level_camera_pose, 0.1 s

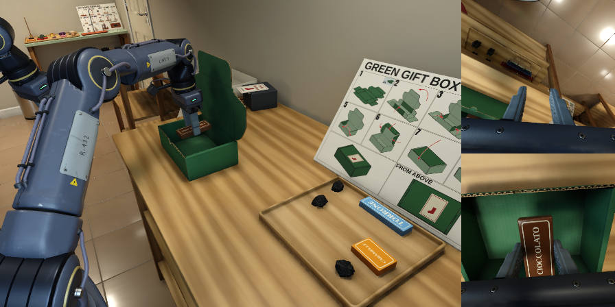R -138 391 812, 6 100 2, -51 1 86, 44. L -466 296 708, 14 97 22, -84 0 54, 34. Base. Camera 478, -3 52 86, 100 6 0
R466598453506600502449501586044 L384574427514597522416500554034 B500500500

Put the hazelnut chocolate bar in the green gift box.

R464602463506600504451500587034 L383574427
